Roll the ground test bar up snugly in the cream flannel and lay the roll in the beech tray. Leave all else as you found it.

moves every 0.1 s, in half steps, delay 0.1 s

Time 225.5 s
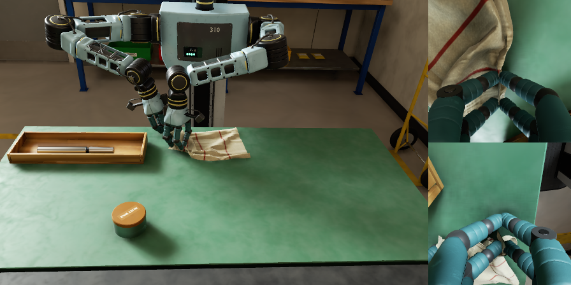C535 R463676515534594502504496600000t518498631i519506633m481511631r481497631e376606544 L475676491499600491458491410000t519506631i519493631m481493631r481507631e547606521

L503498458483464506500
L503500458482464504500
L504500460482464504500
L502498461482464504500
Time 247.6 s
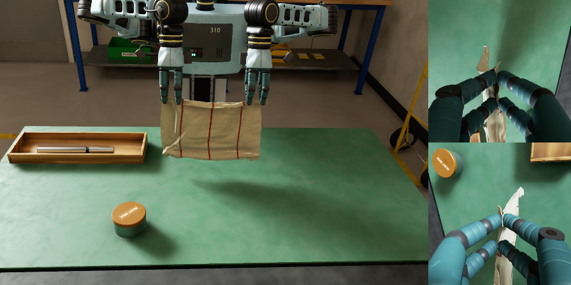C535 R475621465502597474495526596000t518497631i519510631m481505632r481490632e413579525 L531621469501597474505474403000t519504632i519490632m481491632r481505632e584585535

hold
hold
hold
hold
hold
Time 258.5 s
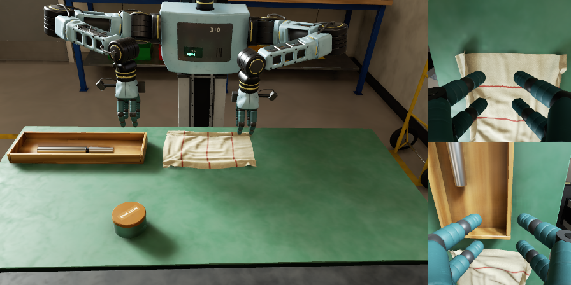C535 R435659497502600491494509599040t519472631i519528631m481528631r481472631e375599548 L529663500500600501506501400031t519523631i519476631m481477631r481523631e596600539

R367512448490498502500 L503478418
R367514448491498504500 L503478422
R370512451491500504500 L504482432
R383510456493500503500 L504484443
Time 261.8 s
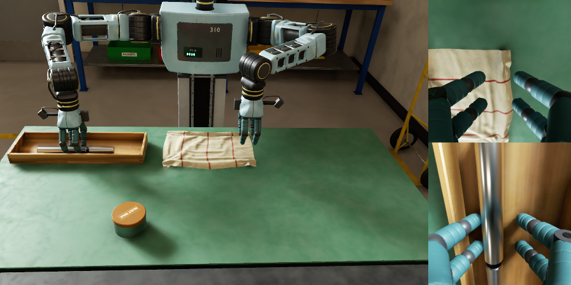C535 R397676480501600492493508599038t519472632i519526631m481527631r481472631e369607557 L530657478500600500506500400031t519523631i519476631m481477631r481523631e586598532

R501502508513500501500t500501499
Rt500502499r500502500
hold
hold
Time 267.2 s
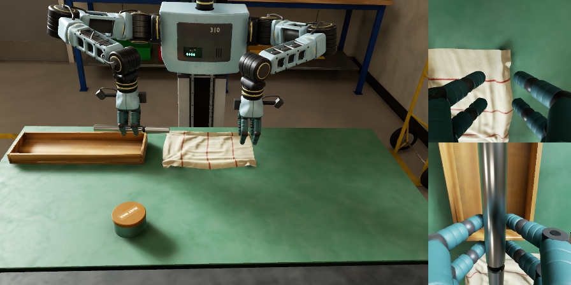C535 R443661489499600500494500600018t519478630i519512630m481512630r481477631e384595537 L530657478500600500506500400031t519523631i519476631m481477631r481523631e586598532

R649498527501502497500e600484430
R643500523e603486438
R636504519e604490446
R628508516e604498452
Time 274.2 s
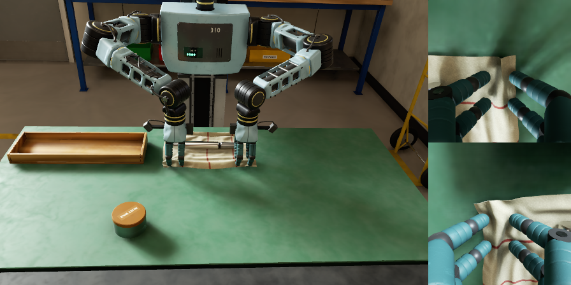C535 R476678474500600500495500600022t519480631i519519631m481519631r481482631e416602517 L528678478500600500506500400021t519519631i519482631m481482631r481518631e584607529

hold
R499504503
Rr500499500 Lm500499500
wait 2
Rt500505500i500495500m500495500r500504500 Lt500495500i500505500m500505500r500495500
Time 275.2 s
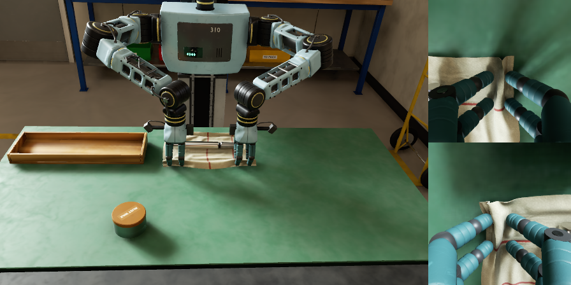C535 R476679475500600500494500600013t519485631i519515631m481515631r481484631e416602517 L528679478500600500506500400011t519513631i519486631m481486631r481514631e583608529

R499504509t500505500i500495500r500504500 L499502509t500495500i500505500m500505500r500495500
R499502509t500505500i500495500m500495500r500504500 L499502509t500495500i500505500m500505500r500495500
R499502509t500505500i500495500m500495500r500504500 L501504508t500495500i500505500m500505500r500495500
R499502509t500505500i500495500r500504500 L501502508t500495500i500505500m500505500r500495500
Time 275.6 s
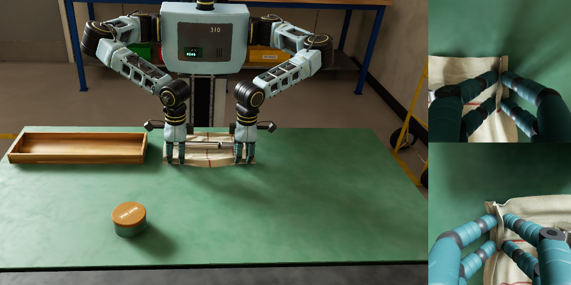C535 R476679476500600500494500600002t519492631i519510631m481510631r481489631e415602517 L528679480500600500506500400000t519508631i519491631m481491631r481508631e584607529

R499504509t500505500i500495500m500495500r500504500 L501504508t500497500i500506500m500506500r500495500
Rt500501500i500494500m500495500r500504500 L501504508t500500499i500507499m500506499r500494499
Ri500498499m500495500r500505500 Li500502499m500508499r500497499
Rm500494500r500501500 Lt500491496i500512494m500512494r500488494
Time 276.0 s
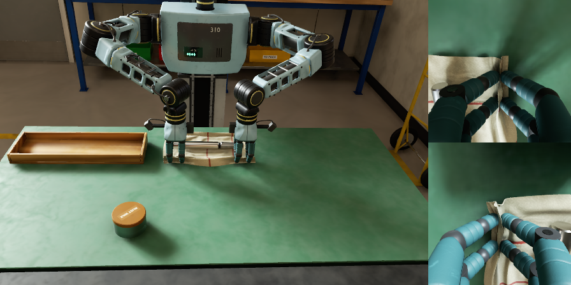C535 R476678477499600499494501600000t519492632i519508632m481507632r481491632e415601517 L528678481500600500506500400000t519509632i519493632m481492633r481508633e585607530

R499506503t500509496i500488495m500489495r500511495 Lt500478489i500528482m500529481r500470481
Rt500521489i500470482m500473482r500529482 Lt500469480i500541466m500541465r500457465
Rt500530479i500458466m500461465r500542466 Lt500466476i500544460m500544459r500455459
Rt500533476i500456460m500458460r500545461
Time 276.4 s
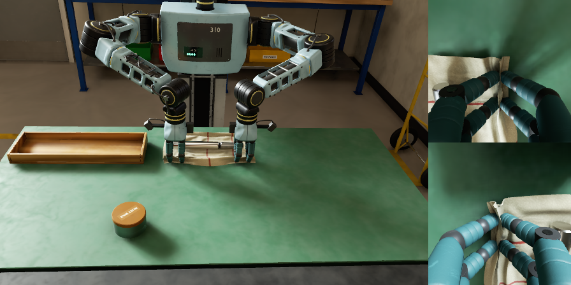C535 R476678477500600500495500600000t519493632i519507632m481506632r481490632e414602517 L528679481500600500506500400000t519508631i519493632m481493632r481508632e585607530

Lr500455460
Rt500532477r500544462
Lm500543460
hold
hold
hold
hold
hold
hold
hold
hold
hold
Lt500467477
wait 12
R498490507 L500490506
R499474515 L500474513
R498456529 L499458526
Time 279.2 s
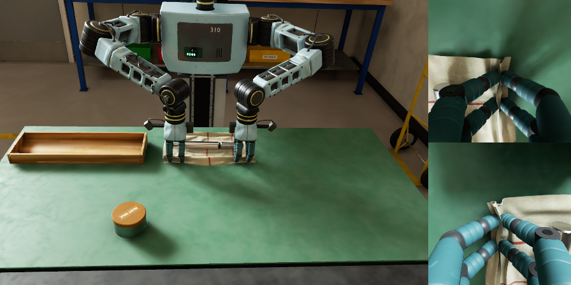C535 R476678477500600500495500600000t518493631i519507632m481505632r481491632e414602517 L528678481500600500506500400000t519507631i519493632m481494632r481507632e585607530

R497446544 L498450541
R495452560 L497454555
R496464568e474472516 L496464563
R496484570 L497482565
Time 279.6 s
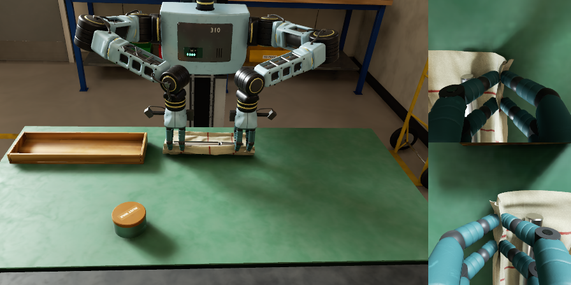C535 R475670484500600499495501600000t518493631i519507632m481505632r481491632e410598519 L528671487500600499506499400000t519507631i519493632m481494632r481507632e588604532

R496502568 L496498563
R497514561 L498510556
R496520553 L497516548
R497522537502500499500 L498520535
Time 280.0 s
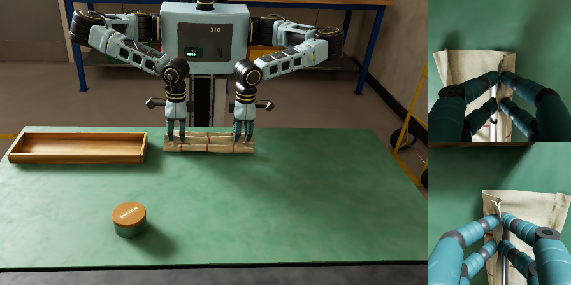C535 R475670495500600499495501600000t518493631i519507632m481505632r481491632e406595521 L527670497500600499506499400000t519507631i519493632m481494632r481507632e592603535

R498522524 L498520522
R499516513 L499516513
hold
hold
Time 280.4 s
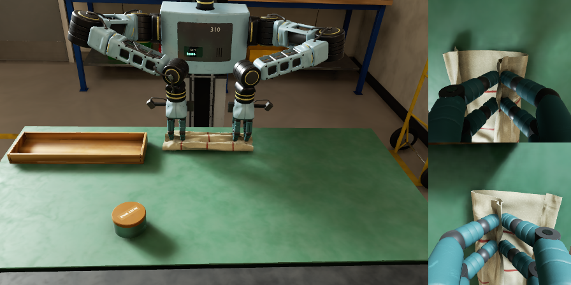C535 R475672499501600499495501600000t518493631i519507632m481505632r481491632e405596522 L527672501499600499506499400000t519507631i519493632m481494632r481507632e594603536

hold
hold
hold
hold
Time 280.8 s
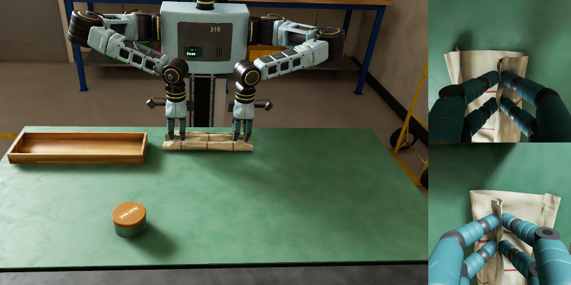C535 R475672499501600499495501600000t518493631i519507632m481505632r481491631e404596522 L527672501499600499506499400000t519507631i519493632m481493632r481507632e594604536

R500510504 L501508504
R499508509 L501506508
R498508511 L502506510
R498506511 L500506513
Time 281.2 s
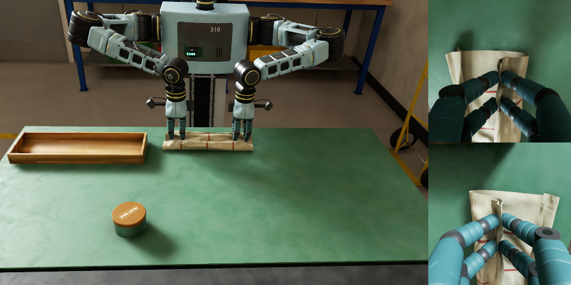C535 R475672500501600499494501600000t518493631i519507632m481505632r481491631e404596522 L527672502499600499506499400000t519507631i519493632m481493632r481507632e594604536

R498508511 L502508510
R499510509 L501508508
hold
hold
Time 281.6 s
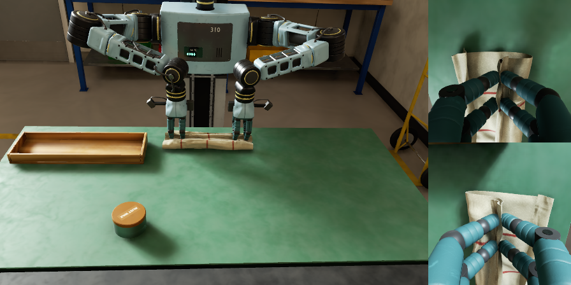C535 R474673501500600500494500600000t518493631i519507632m481506632r481491631e404596522 L527673503499600500506500400000t519507631i519493632m481493632r481507632e594604537

R499500503 L499500503
hold
hold
hold
R501500502t500529480i500459466m500461466r500541467 Lt500470480i500540466m500540465r500459465
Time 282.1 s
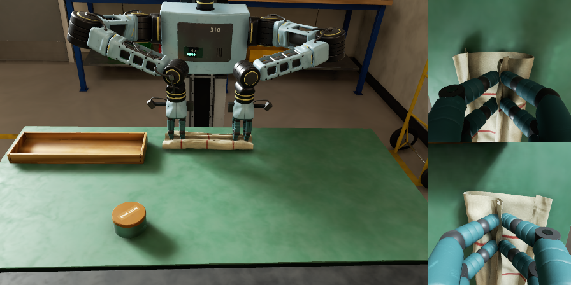C535 R474674501500600500494500600000t518493631i519507632m481505632r481491631e404596522 L527673504500600500506500400000t519507631i519493632m481493632r481507632e594604537

Rt500514491i500476484m500478484r500524484 Lt500485491i500523484m500523484r500476484
R500500504t500495498i500501497m500503497r500500497 L500500504t500504498i500498497m500498497r500501497
Rt500489500i500512500m500513500r500491500 Lt500511500i500489499m500488499r500511499
Rt500487501i500514500m500514500r500489500 Lt500513501i500487500m500487500r500513500
Rm500512501 Lm500488501r500512501
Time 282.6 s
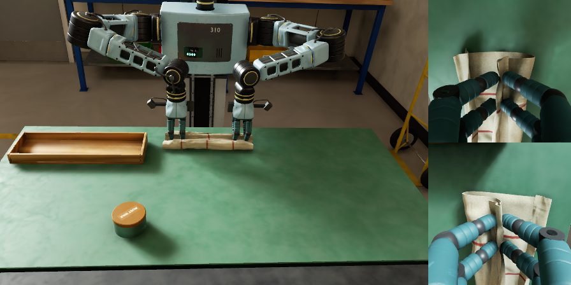C535 R474674502500600500494500600009t518487630i519511630m481511630r481488630e404596522 L527674504500600500506500400009t519513630i519489630m481488630r481511630e594604537

Rt500497500i500505500m500505500r500493501 Lt500503500i500495501m500495500
Rm500501500r500495501 Lm500499500r500506501
Ri500499500m500499500r500498501 Lm500501500r500502501
R500500504t500505499i500492498m500492498r500506499 L500500504t500495499i500506498m500507498r500495499
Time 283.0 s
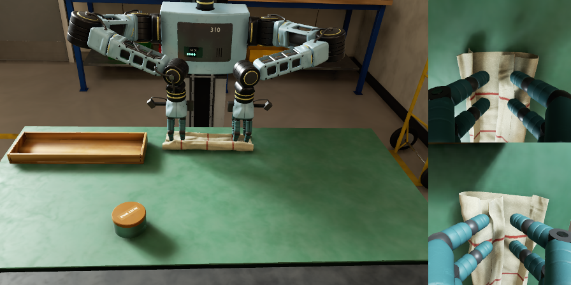C535 R474673502500600500494500600023t518481631i519519631m481519631r481483630e404596522 L527673504500600500506500400022t519519631i519481631m481481631r481518630e594604537

R500500506t500509497i500486495m500486495r500512496 L501500508t500492498i500512496m500513496r500488497
R500500511t500510496i500484494m500484494r500515494 L500500511t500500501i500500501m500500501r500502501
R500500511t500496502i500505502m500505502r500494502 L500500511t500503501i500496502
R499500513t500493503e503492501 L498500511i500494502m500493502r500507502
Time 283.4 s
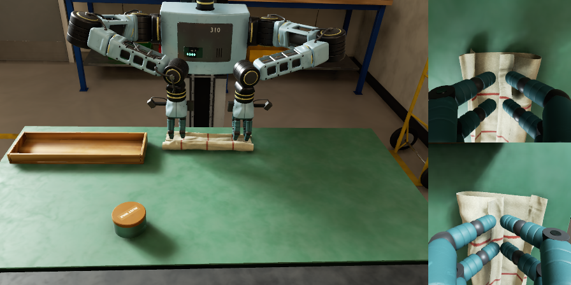C535 R474674503500600500495500600001t518490628i519507627m481507627r481494627e404596522 L527674505500600500506500400013t519515630i519486630m481487630r481513630e595604537

R499502515 L499502515
R499506520 L499506520
R498508524 L499508526i500499500
R498508529 L499510530
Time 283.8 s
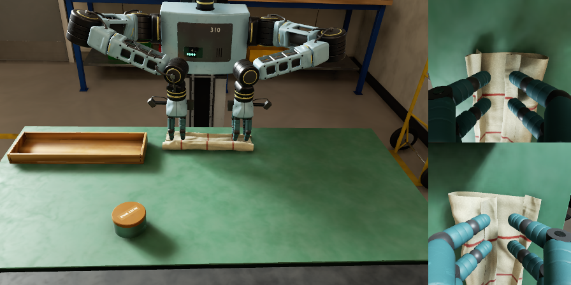C535 R474674505500600500495500600020t518482631i519518631m481518631r481482631e404595523 L527674507500600500506500400020t519518631i519482631m481482631r481518631e595604537

R499504530 L497504531
R498494529 L499494530e504492505
R497484525 L499482526
R496474519 L498474524
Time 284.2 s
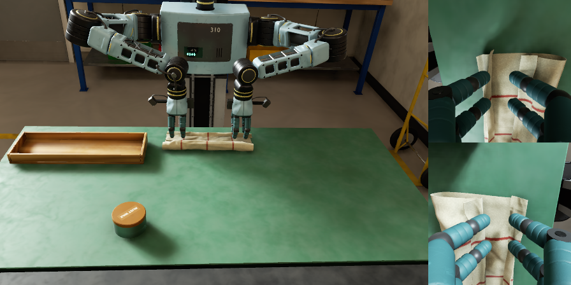C535 R474675509500600500494500600020t518482631i519518631m481518631r481482631e403595523 L526674512500600500506500400021t519518631i519481631m481482631r481518631e596604538

R497474514 L498474518
hold
hold
hold
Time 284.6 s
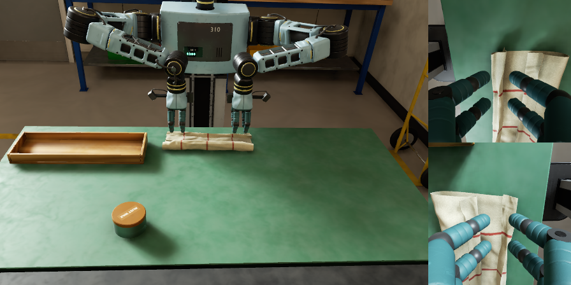C535 R474671511500600500495500600020t518482631i519518631m481518631r481482631e402593524 L526671514500600500506500400021t519518631i519481631m481481631r481518631e597602539

hold
hold
R499500498494500500500 L501500497493500498500
R499502496485500499500 L502504493485500499500
R499506492474500499500 L501506487474500499500
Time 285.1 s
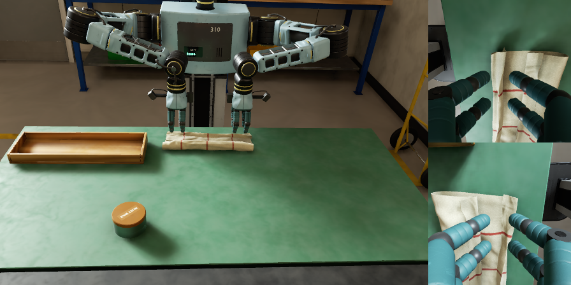C535 R474671511500600499495501600020t518482631i519518631m481518631r481482631e402593524 L526671514500600499506499400021t519518631i519481631m481481631r481518631e597602539

R498510490465500498500 L500510483465500498500
R499512485459500498500 L500512478458500497500
R499512485456500497500 L500512477456500497500
R498510488458500497500e506492500 L499510479459500498500
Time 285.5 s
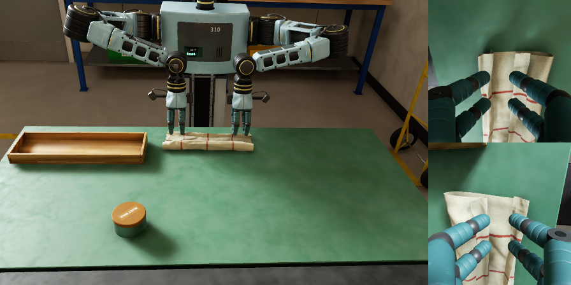C535 R473672509501598482495518598020t518482631i519518631m481518631r481482631e401592525 L527672511501598482506482402021t519518631i519481631m481481631r481518631e598602540

R498510490464500496500e512494498 L498510484466500500500
R500510494474500499500 L500512489474500499500
R500512496485500499500 L500514494
R499516498 L501516497
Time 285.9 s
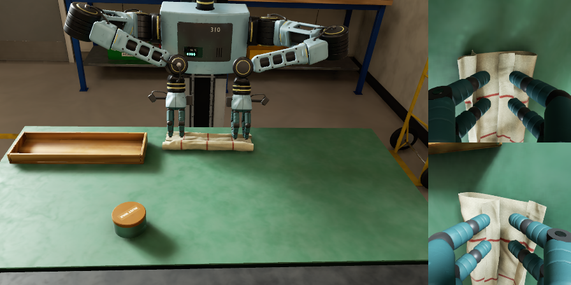C535 R473674506502592462495538592020t518482631i519518631m481518631r481482631e403591524 L527674507502593462505462407021t519518631i519481631m481481631r481518631e598603540

R498518501 L500518500e499502496
R499514503502500499500 L499514503
R500508506504500500500 L498506507504500500500
R500504511511500500500 L500502513509500501500
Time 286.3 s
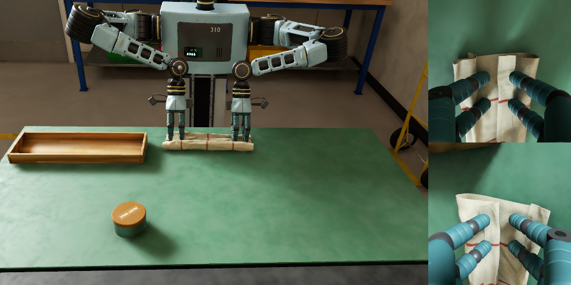C535 R473677506502591460495541591020t518482631i519518631m481518631r481482631e404592523 L527677506502592460505460409021t519518631i519482631m481481631r481518631e597604539

R499502513515500501500m500501500 L499502515515500501500
R498502518520500501500m500502500 L501502519518500502500
R499502520520500501500i500503501 L500502522522500500500m500499501
R498502522522500500500i500504501m500503501 L498502522522500500500i500498501m500498501
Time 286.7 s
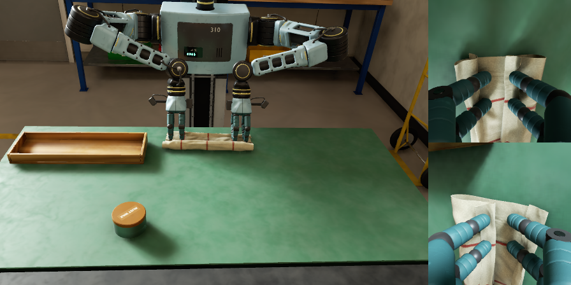C535 R473677507502594466495534594018t518482631i519516631m481517631r481482631e403593524 L527678508502594466506466406019t519518631i519483631m481483630r481518631e598604539

R500502522522500500500m500503501 L498502522522500500500i500497501
R498502522522500502500i500505501m500504501 L498504522522500500500
R499504520522500502500 L498504524522500502500m500497501
R499504520522500502500i500505501 L498504524522500502500i500496501
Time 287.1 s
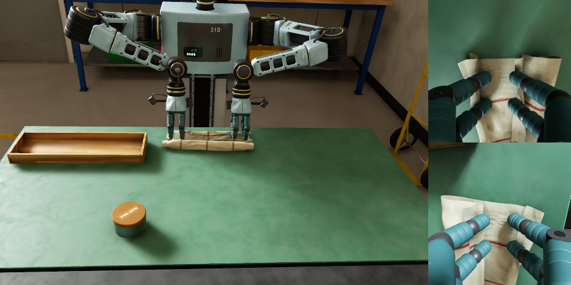C535 R473678511501598478495522597019t518482631i519517631m481517631r481482631e402593524 L526678512502597478506478403019t519518631i519483631m481483631r481518631e598604539

R499504520522500500500m500504501 L500502523522500502500m500496501
R499502520520500501500i500505501 L500502522520500501500i500495501m500495501
R499502520517500500500 L499502520517500500500
R498502518515500501500m500504501 L498502518515500501500
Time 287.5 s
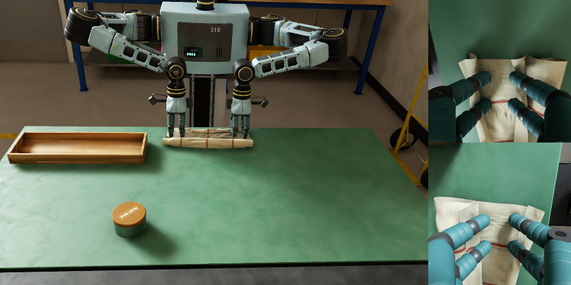C535 R473678514500599490495510599020t518482631i519518631m481518631r481482631e402595524 L526678516500600490506490401019t519518631i519483631m481482631r481518631e598605539

R497502516513500501500m500504501 L497502516513500501500i500496501
R498502511511500500500i500504501 L499502513511500500500
Ri500503501 Lm500497501
L500502506
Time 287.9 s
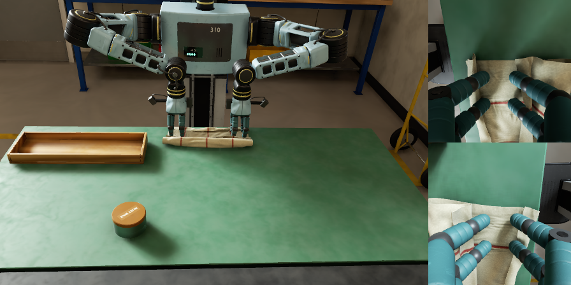C535 R473679516500600498495502600022t518482631i519520631m481519631r481482631e402596523 L526679518500600498506498400021t519518631i519481631m481481631r481518631e597605539

R500502504i500502501m500502501 L500502504502500499500m500498501
hold
Ri500501501 Li500498501
hold
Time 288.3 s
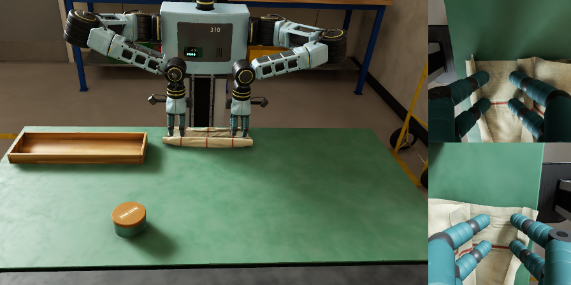C535 R473679517500600499495501600022t518482631i519520631m481520631r481482631e401596523 L526679519500600500506500400022t519518631i519480631m481481631r481518631e597605539

hold
R499502498500500500500t501500500m500501501 L502502499
R500502494 L500502496i500499501
R500502489503500501500 L500502489501500502500
R501502485 L501502485503500501500
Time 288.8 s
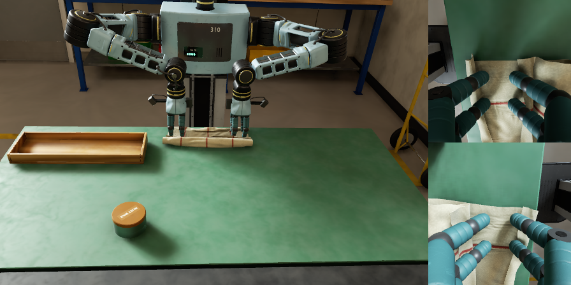C535 R472678516500600500495500600022t519482631i519520632m481520632r481482631e401596523 L526679518500600500506500400022t519518631i519480632m481480631r481518631e597605539

R500502483504500500500t499500500i500501500 L502502482m500499500
R501502485504500500500i500499500m500499500 L502502482504500500500i500501500
R501502487504500500500m500499499e507496497 L501502487m500501500
R500502489t500499500i500498499e506498498 L500500489504500500500m500502499e496494495
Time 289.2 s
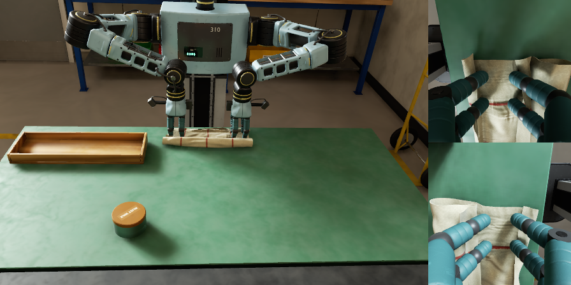C535 R473678514500600503495497600022t518482631i519520632m481520632r481483631e402597523 L526679516500600503506503400022t519518631i519480632m481479632r481518631e597606538

R502502493502500499500m500499499e504498499 Li500502499
Rr500498501
Rt500498501r500497501 Lt499502501m500501500
Lr500502501
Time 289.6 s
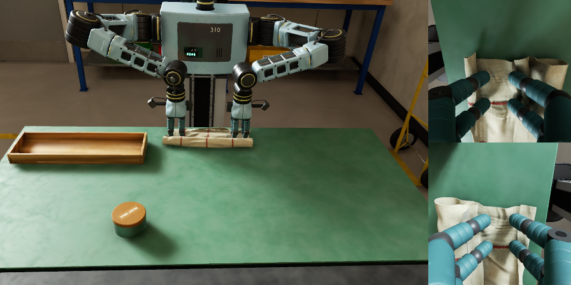C535 R473678513500600504494496600020t518483631i519518631m481519631r481483631e403596523 L526679515500600504506504400020t519517631i519482631m481481631r481518631e596605538

Rr500496501
L500502500t500502500r500501500
Rt500497501
hold
Rt500484500i500512500m500511500r500484500 Lt500515500i500488500m500489500r500514500
R499502503t500474499i500519500m500518500r500474499 L499502503t500525500i500481500m500482500r500524500
Rt500473498r500472498 L500502504t500526499m500483500r500526499
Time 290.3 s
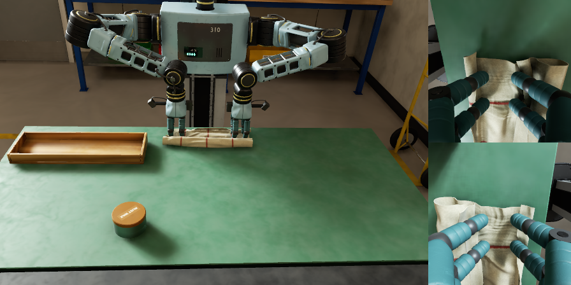C535 R473678513500600504494496600031t518475631i519523631m481523631r481476631e403596523 L526679515500600504506504400031t518525631i519477631m481477631r481522631e596605538

R498502505t500480498r500477498 L500502506498500501500t500520498r500523498
R498502507498500501500t500489499r500484498 L500502506t500512498r500516498
R499500509t500500501i500497500m500497500r500497500 L499500509t500504500i500503500m500503500r500504500
R500500511t500516501i500483497m500483497r500520500 L500500511497500499500t500487501i500515498m500515498r500483500
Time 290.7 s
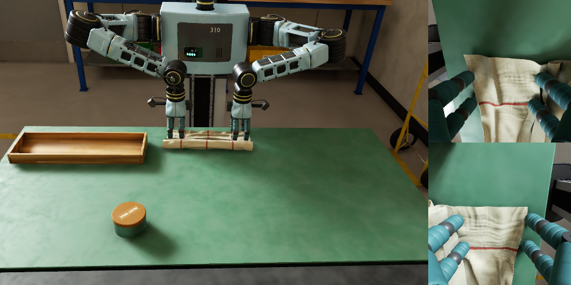C535 R473679514500600504494496600069t518451629i519536631m481536631r481453629e402596523 L526679515499600504506504400069t518548629i519464631m481464631r481545629e596605538

R500500511t500530498i500465490m500466490r500541494 L500498511t500473499i500531492m500531492r500463495
R500500511t500538492i500455479m500455479r500554482 L500500511t500463493i500543481m500543481r500450484
R500500511t500529492i500466484m500466484r500540484 L500500511t500470492i500534484m500534483
R499500509499500498500t500491503i500523507m500523507r500483505 L498500511t500484496i500516494m500517494r500481493
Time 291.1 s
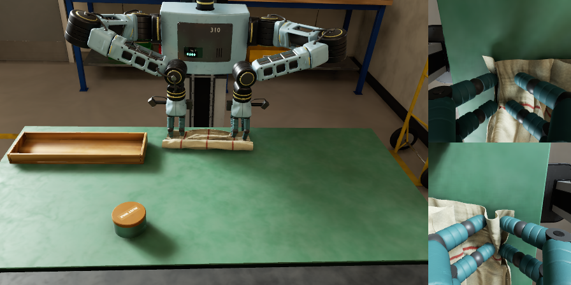C535 R473679515500600503494497600000t519484626i519500620m481505623r481490625e402596523 L526679517500600502506502400005t518518627i519497622m481495623r481510624e597605538

R500500511497500499500t500475506i500543512m500538509r500468507 L498500511t500521506i500462512m500466508r500529507
R498500511t500473504i500548510m500545507r500463505 L498498511t500529506i500451511m500457507r500537506
Rt500484501i500523503m500522502r500481502 L499498509m500457505r500537505
R498502507t500492500i500505500m500504500r500494500 L500500506t500513501i500482501m500484501r500516501
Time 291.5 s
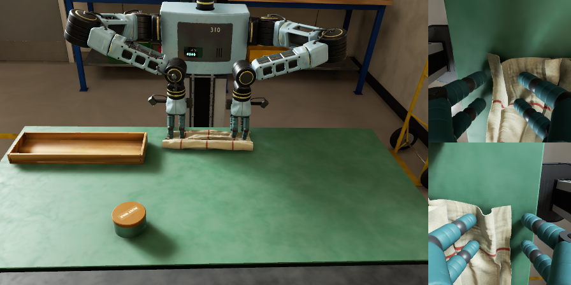C535 R473678517500600502494498600059t518462631i519538631m481539632r481462631e402596523 L526679519500600502506502400049t518534631i519469631m481467631r481533631e597605538

Rm500495500r500501500 L500502504t501504500i500500499m500501500r500502500
R500500504r500502500 Lm500507500r500495500
Rt501500500r500503500 Lt501499500i500504500r500494500
Rt500501500r500503500 L501502502500500500500t500498499
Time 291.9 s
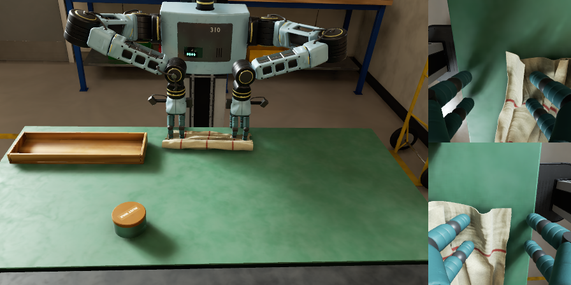C535 R472679517500600502494498600063t518459631i519538631m481538631r481460631e402596523 L526679519500600502506502400064t519542632i519461631m481461631r481540631e597605539

Rt500502500i500499500r500503500 Lt500497499r500496499
Rt500503500 Lt500497499
Rt500503500r500503500 Lt500498500r500497500
Rt500503500
Rt500503500 Lt500499501
L499498503t500494500i500506500m500506500r500493500
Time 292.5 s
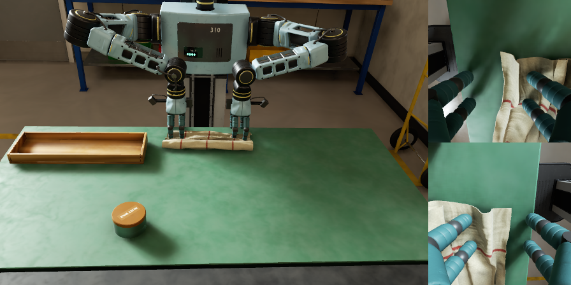C535 R472678517500600502494498600060t519462631i519537631m481538631r481463631e402596524 L526679519500600502506502400059t519538631i519463631m481462631r481536631e597605539

R501494502 L499492503t500488500i500512500m500512500r500488500
R501486502 L499484503t500488500i500512500m500512500r500488500
R501478502r500499500 L501478502t500488500i500512500m500512500r500488500
R499476503 L501476502t500494499i500509498m500509498r500491498
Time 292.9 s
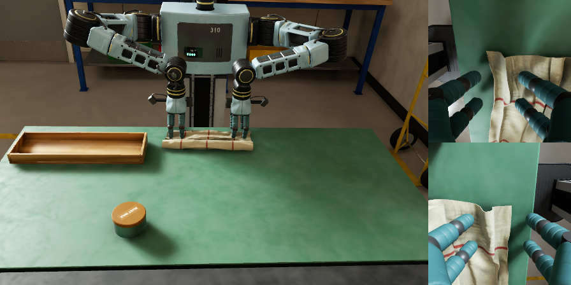C535 R473677517500600502494498600058t519463631i519537631m481538631r481464631e402595524 L526677519500600502506502400038t519527631i519473631m481472631r481526631e597605539

R498476501 L500476500t500481494i500528489m500529489r500472489
R499478498t500499500 L501478497496500500500t500496500i500506499m500506499r500495499
R499484498494500500500 L500484494491500499500t500486495i500520492m500520492r500481492
R502488499487500500500 L499488492485500499500t500506503i500490505m500490505r500511505
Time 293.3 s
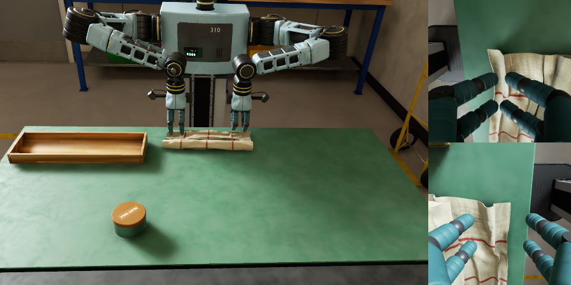C535 R472674517500600502494498600058t519463631i519537631m481538631r481463631e401594525 L526674519500600501506501400008t519514629i519490627m481490627r481509627e597603539

R502492499478500500500 L500492489478500500500
R501494497471500498500 L500494487476500498500
R500496496469500497500e502480506 L501496487474500499500
R498498494470500499500 L501498485474500499500
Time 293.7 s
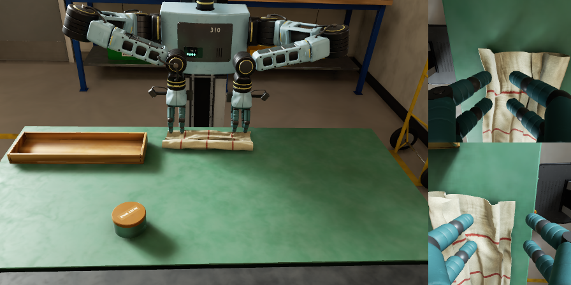C535 R473672516501599490494510599059t519463631i519537631m481538631r481463631e401592525 L526672516501599490506490401020t519519631i519482631m481483631r481517631e598602540

R499502496476500498500 L500500487476500498500i500499500m500499500
R501506497483500500500 L501504491480500499500
R501512497 L500510494
R500516500 L501518497
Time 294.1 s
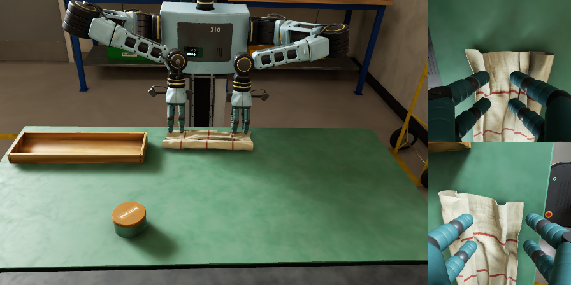C535 R473673515501597477495523597059t519463631i519537631m481538631r481463631e401590526 L526673514501597477506477403022t519519631i519481631m481481631r481518631e598602541

R498520501 L499520498
R499520503 L500522500
R499518503 L499520503
R499516503 L499518503
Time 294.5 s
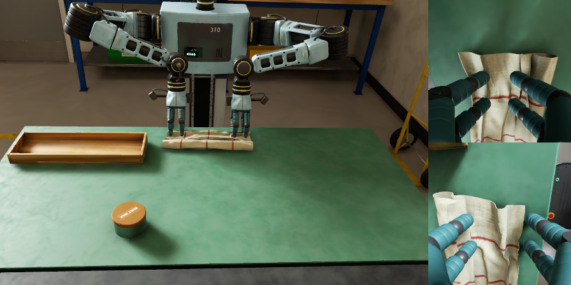C535 R473676515501597476494524597059t519463631i519537631m481538631r481463631e402591525 L526676513501597476506476403022t519519631i519481631m481481631r481519631e598603540

R500510504 L500512506
R500510504 L499506509e495496498
R500510506502500499500 L499502513502500499500
R499508509504500500500 L500502517504500500500
